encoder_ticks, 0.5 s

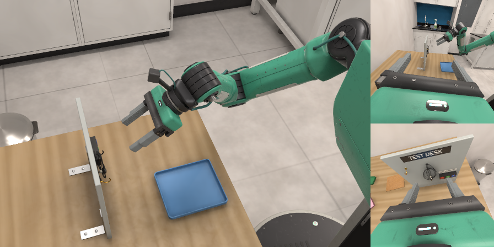R joints 36 26 -26 125 -160 92 32, 631 -183 229, 79 12 -60, 13 -99 -2, 74. L joints 37 28 1 92 110 -87 124, 629 247 310, 13 -99 -7, -99 -13 -9, 110. Torso joints 622. Camera 651 426 985, -15 -63 -76, -98 18 5
2455,2345,1752,3465,225,3100,2411,74,2464,2369,2061,3090,3303,1061,3457,110,622

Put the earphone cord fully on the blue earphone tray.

2476,2344,1723,3448,214,3110,2434,74,2463,2369,2062,3090,3303,1061,3456,110,623
